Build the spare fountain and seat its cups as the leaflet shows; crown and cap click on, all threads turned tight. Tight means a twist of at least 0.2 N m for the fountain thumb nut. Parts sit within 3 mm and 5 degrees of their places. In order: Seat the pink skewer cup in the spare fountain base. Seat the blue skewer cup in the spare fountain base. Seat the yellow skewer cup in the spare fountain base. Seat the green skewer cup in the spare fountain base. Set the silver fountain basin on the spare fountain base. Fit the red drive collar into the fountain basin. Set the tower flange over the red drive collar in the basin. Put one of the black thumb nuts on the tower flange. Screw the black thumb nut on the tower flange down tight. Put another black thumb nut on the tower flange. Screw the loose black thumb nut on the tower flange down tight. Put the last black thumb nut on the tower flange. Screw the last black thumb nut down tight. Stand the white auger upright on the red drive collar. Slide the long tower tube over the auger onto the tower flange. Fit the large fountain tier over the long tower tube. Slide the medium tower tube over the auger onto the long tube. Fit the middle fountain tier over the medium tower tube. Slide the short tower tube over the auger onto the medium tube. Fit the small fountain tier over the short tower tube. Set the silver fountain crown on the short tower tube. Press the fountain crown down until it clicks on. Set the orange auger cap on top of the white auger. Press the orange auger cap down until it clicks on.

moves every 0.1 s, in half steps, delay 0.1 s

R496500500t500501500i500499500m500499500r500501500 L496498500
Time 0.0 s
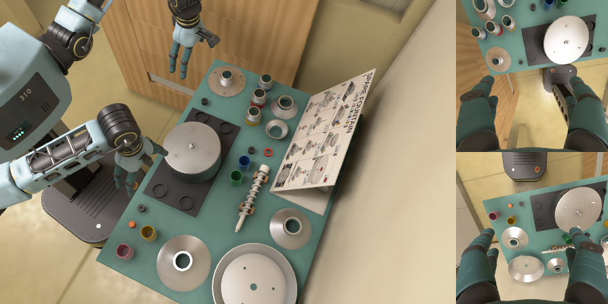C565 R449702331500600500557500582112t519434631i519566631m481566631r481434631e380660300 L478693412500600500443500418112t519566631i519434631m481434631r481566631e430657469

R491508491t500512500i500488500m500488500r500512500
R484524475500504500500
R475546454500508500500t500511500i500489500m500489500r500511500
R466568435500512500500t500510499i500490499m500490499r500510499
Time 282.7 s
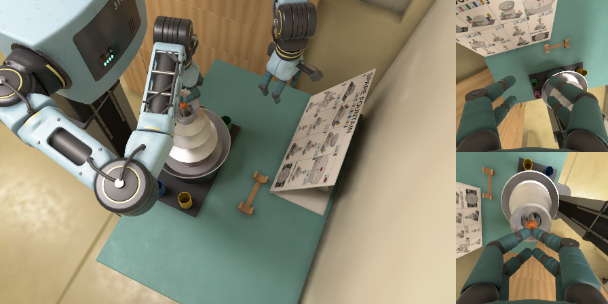C565 R475683375499600508402498517000t519491631i519507630m481508630r481492630e458641298 L535682379500600499436500423050t519533631i519467631m481466631r481533631e519619454

Rt500505500i500496501m500496501r500504501
R497504498t500511495i500484492m500484492r500516492
R497514498t499526484i500464473m500464473r500536473
R496522500t499520488i500470480m500471480r500529480
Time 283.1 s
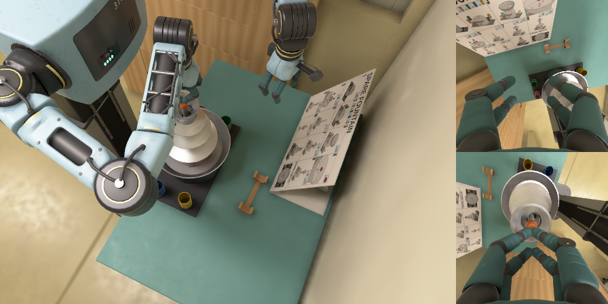C565 R475684375499600508402498517000t519494631i519505631m481506631r481495631e458641298 L535682379500600499436500423050t519533631i519467631m481466631r481533631e519619454

R497526501t500522487i500467477m500468477r500532477
R497528501t500533474i500455454m500456455r500544455
R500530500t500535470i500453448m500454448r500546448
Ri500454448
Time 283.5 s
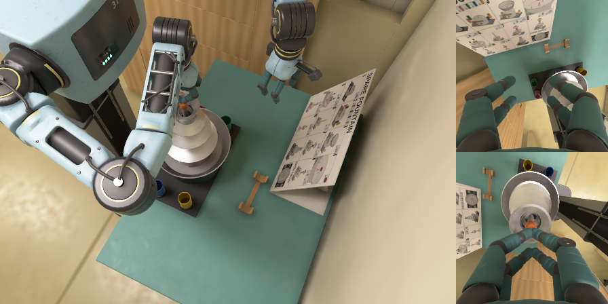C565 R474685375499600506402498517000t519496630i519504630m481505631r481496631e458641299 L535681379501600499436500423050t519533631i519467631m481466631r481533631e519619454

Ri500454449
R500522500
R498512499t500535472
R498500499
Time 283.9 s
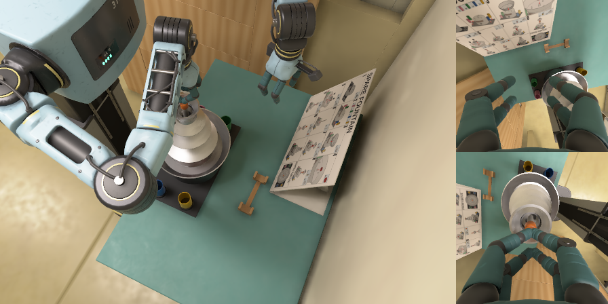C565 R475685375499600506402498517000t519495629i519504630m481505631r481496631e458641299 L535682379501600499436500423050t519533631i519467631m481466631r481533631e519620454

R498486499
R498478499
R497472501t499535472
R495476502
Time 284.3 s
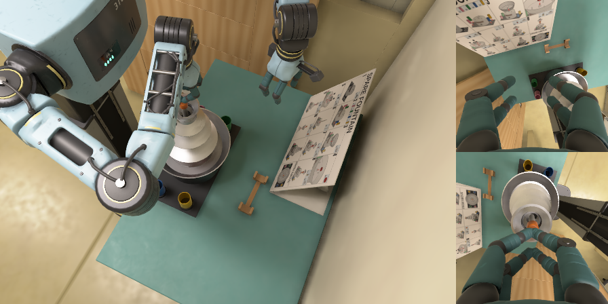C565 R475683375499600507402497517000t519496629i519504630m481505631r481496631e458641298 L535682379500600500436500423050t519533631i519467631m481466631r481533631e519620454

hold
hold
hold
hold
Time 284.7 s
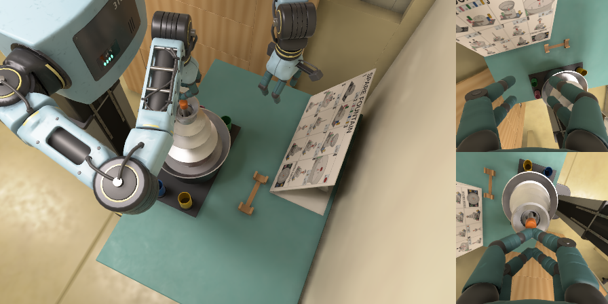C565 R475680375499600508402498517000t518496629i519504630m481505631r481496631e458640298 L535682379500600499436500423050t519533631i519467631m481466631r481533631e519619454

R504482489500504500500t500530476i500458456m500458456r500542456
R512466475500510500500t500510491i500478482m500478482r500522482
R529462448500522500500t500484501i500512499m500512499r500488499
R543474423499534502500t500474502i500526501m500526501r500474501
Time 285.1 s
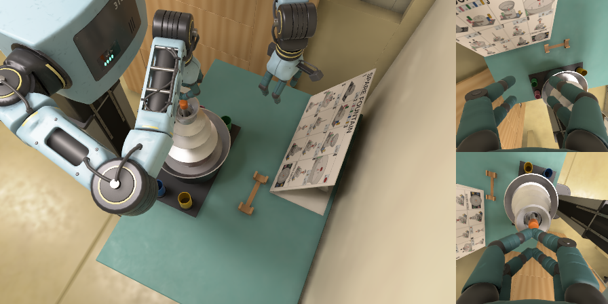C565 R476677373499600508402498520000t519494629i519504629m481505630r481495630e458639298 L535682379500600499436500423050t519533631i519467631m481466631r481533631e519619454

R553488406499542502500i500527503r500474502
R556498401500546504500i500520502
R556506401500548504500t500496500i500508500m500508500r500492500
R556510401498550503500e457498462
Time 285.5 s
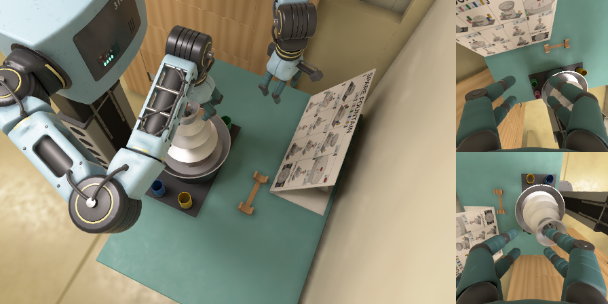C565 R485675358499600508410496542043t519470631i519529631m481529631r481471631e451638290 L535682379500600499436500423050t519533631i519467631m481466631r481533631e519619454

R555514402498550503500m500500499
R555514402498548503500t500501500m500499500r500501500
R557516403499548502500i500499500
R556518401499548502500
